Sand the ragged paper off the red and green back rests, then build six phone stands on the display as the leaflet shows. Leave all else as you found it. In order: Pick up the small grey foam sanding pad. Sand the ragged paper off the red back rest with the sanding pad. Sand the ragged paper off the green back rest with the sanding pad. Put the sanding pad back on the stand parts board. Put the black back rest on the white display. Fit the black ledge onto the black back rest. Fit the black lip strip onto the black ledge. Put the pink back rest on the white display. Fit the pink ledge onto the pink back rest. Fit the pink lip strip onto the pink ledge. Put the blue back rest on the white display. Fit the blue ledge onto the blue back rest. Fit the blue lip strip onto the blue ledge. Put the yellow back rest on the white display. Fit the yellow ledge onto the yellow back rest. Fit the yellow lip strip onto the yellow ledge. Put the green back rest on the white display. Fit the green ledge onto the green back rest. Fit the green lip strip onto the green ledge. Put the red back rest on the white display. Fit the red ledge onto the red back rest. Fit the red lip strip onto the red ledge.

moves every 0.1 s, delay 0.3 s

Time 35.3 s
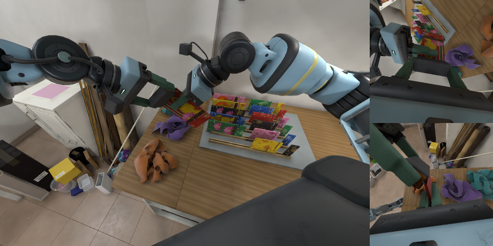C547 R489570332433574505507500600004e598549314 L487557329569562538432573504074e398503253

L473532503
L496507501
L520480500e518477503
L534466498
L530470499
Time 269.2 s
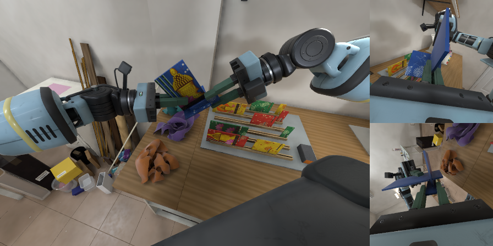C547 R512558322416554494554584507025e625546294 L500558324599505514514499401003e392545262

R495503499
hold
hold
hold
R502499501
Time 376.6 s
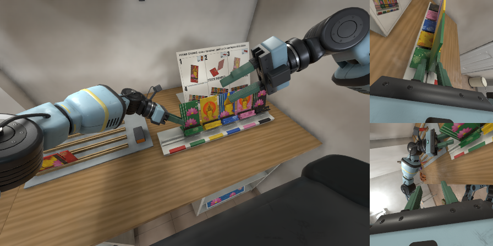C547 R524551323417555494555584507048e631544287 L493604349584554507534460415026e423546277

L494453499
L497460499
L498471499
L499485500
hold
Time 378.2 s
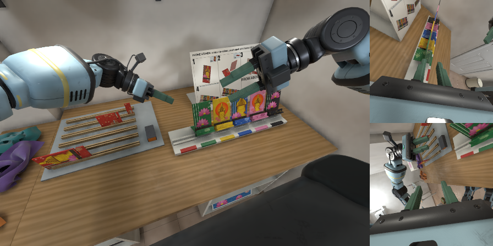C547 R524551323417555494555584507048e631544287 L486578348584554507534459415026e415530273

L499500500 B513532541
B513534544
B514536546
B514537547
B515538548
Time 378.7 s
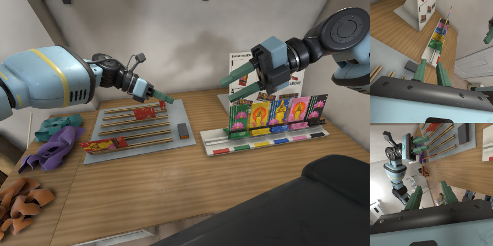C547 R524551323417555494555584507048e630544287 L486578348584554507534459415026e415530273

B515538548
B514537547
B514537546
B513535544
B513533542
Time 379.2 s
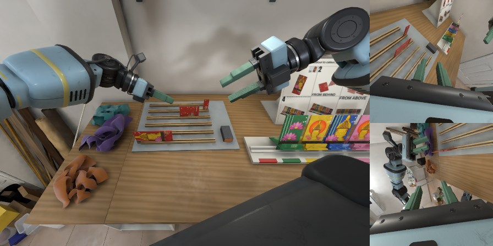C547 R524551323417555494555583507048e631544286 L487578348584554507534459415026e416530273

B512531540
B511529537
B510526533
B509522528
B508518523
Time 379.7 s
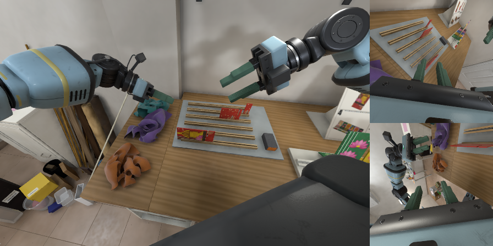C547 R524551323417555494555583507048e631544287 L487578348584554507534459415026e416530273

B506514518
B504510513
B503506509
hold
hold
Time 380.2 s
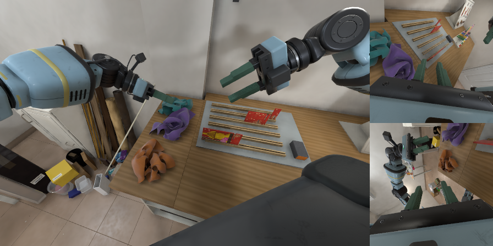C547 R524551323417555494555583507048e631544287 L487578348584554507534459415026e416530273

hold
hold
hold
hold
hold
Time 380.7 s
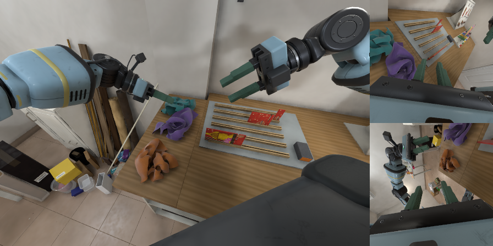C547 R524551323417555494555584507048e630545287 L486578348584554507534459415026e415530273

R501501500500499500478 L499499499
R501505501502497498500 L495491495503500497500
R502510502504493495500 L490483490507500494500
R504514503506490492500 L486476485510501491500
R505517504507488491500 L484472481512501490500
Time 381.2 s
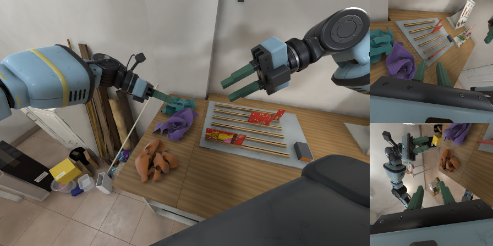C547 R524552323417556493555583509026e630545287 L486576347585553508533460414026e413529272

R506519504508487490500 L485472480513502489500
R506520504508487490500 L488476481512503490500
R507519505508487490500 L491483484510502491500
R507519505508487490500 L494488486509502492500
R506518505508487490500 L494492483510503492500e482514487
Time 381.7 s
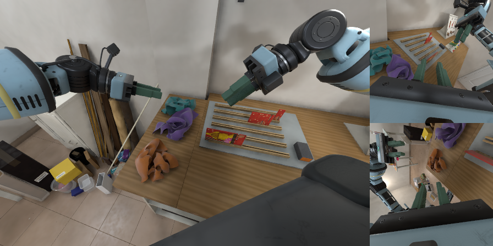C547 R527561325431570484563570533026e625547294 L478563338593534516525475406026e393529261

R506518505508487490500 L494493480511503491500e481517485
R507518505508487490500 L494496481510502491500e483520486
R507519505507487490500 L496499484508502492500
R507519506507487490500 L504501486508502493500
R507518507508487490500 L513502488508502493500
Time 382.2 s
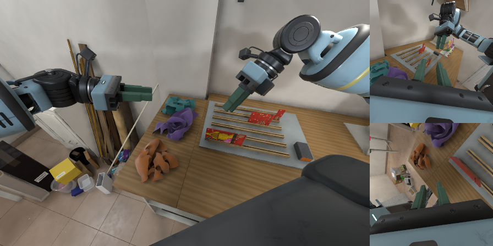C547 R531572328450584481563551559026e620548300 L475558328597515517518491402026e383537253

R507518506508487490500 L519502493
R506518506508487491500 L520502499501501499500
R507517506508487491500 L513501501
R507517506508487490500
R506515506508487490500
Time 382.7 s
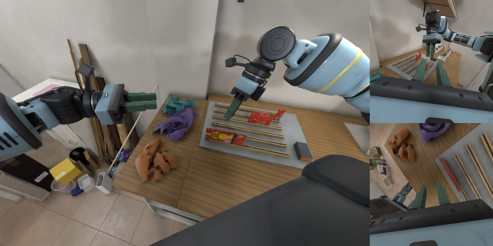C547 R534582331471594484552530580026e615550304 L481558323599505515515499401026e382546253

R505513505508487490500
R505511505508487490500
R505511505508488491500e493499505
R504517505506491493500e498499502
R504523505503495496500e499506500
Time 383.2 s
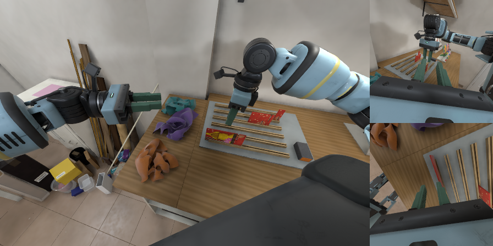C547 R538590334492600494534508594026e610552307 L483559323599505515515499401026e383546253

R503526504501498498500e502508498
R502524502e501509498
R501514501e502505498
hold
L500500500
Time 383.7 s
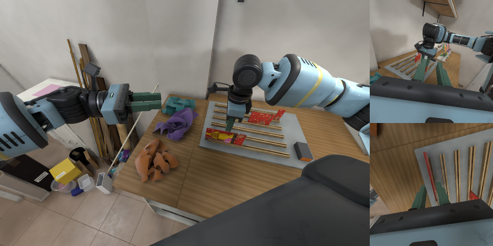C547 R540602336500600499525500597026e610554307 L483558323599505515515499401026e383546253

hold
hold
hold
L501500500
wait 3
R499507500501500500500
R498514500
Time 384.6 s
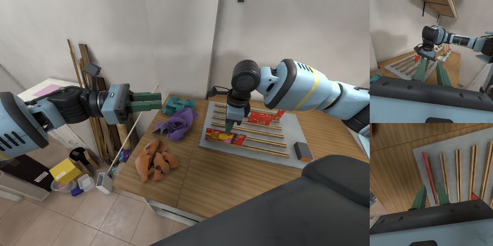C547 R540603337500600500525500597026e610554307 L483559323599505515515499401026e383546253

R498518499
R499518500
R500516500
R500513500
R500508500
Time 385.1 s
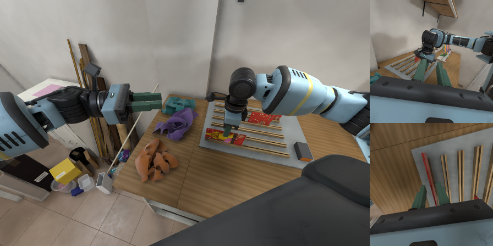C547 R539610337500600500525500597026e609557307 L483559323599505515515499401026e383546253

hold
hold
R500499500500500500474
hold
hold
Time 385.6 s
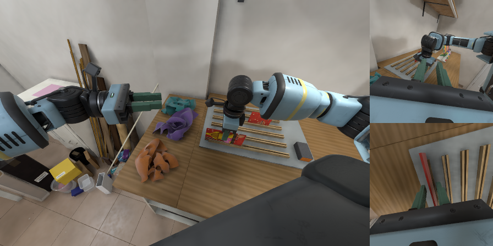C547 R539614336500600500525500597026e609559307 L483559323599505515515499401026e383546253

hold
hold
hold
R500490500
R500479501
R500469501
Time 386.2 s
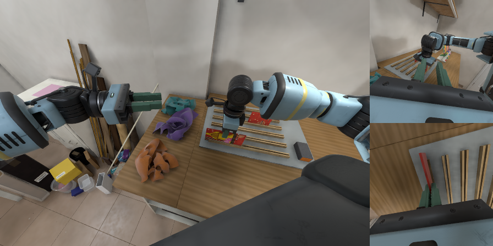C547 R539613337500600500525500597003e609558307 L483559323599505515515499401026e383546253

R501462500
R499456500
R497453499e495481506
R492458498499498503500
R488465497500497507500
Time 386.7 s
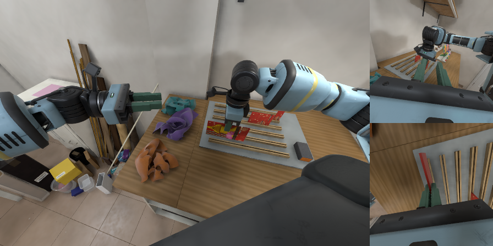C547 R539598337500600501525499597003e609553308 L483559323599505515515499401026e383546253

R487473497501496512500
R487479498501494515500
R486482497500494517500
R483482496500494517500
R482481496501494517500
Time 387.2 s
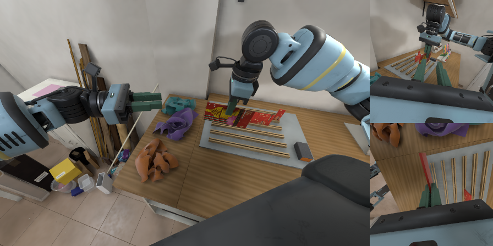C547 R534578335487599501520502598003e609547308 L483558323599505515515499401026e383546253

R482480496501494517500
R482479495501494516500
R482479495500494516500
R482480495500494517500e505501496
R482480496501494517500e505501496
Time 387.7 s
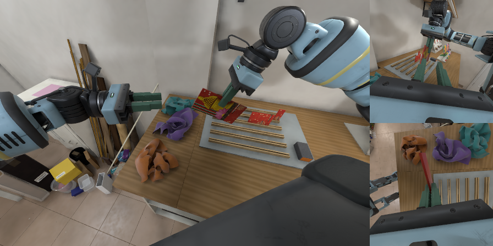C547 R524567333456590499507505600003e613548305 L483558323599505515515499401026e383546253

R483478495501494517500
R483479495501494517500
R484483495501493517500
R486487496500494516500
R484490496500496512500
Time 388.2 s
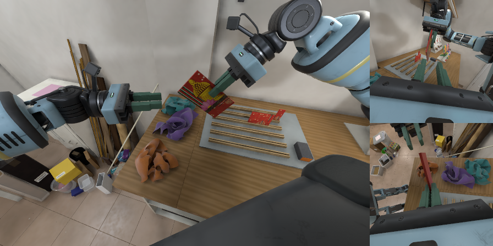C547 R514556330431572493494503600003e615550304 L483558323599505515515499401026e383546253

R480494496500497507500
R478501495500499503500
R480507496500500501500
R488506498
hold
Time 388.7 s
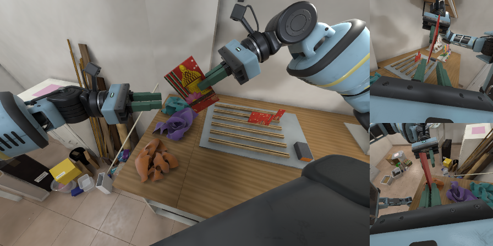C547 R505550328418555487485500599003e611554306 L483558323599505515515499401026e383546253

hold
hold
L510501503
L521502505500500499500
L527502505e515501514
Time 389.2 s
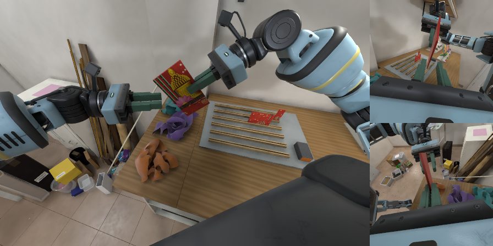C547 R500552327417555487485500599003e609555307 L483558323599505515515499401026e383546253

L526502504
L524501504
L520501503
L512500502
hold
